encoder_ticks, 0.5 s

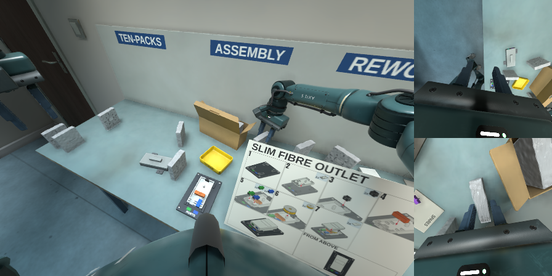R joints 90 28 -109 53 -73 76 -103, 597 -248 82, -5 8 -100, 82 57 0, 34. L joints 117 73 -91 103 -76 112 84, 391 382 325, 1 -1 -100, 77 -64 1, 45. Torso joints 441. Base. Head 0 43. Camera 112 0 525, 73 0 -68, 0 -100 0
3076,2371,809,2651,1219,2916,878,34,3378,2876,1014,3225,1187,3318,2999,45,441,0,0,2048,2047,2537

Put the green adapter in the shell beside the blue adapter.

3123,2395,818,2691,1222,2957,900,34,3378,2875,1014,3225,1188,3318,3000,45,441,0,0,2048,2047,2537
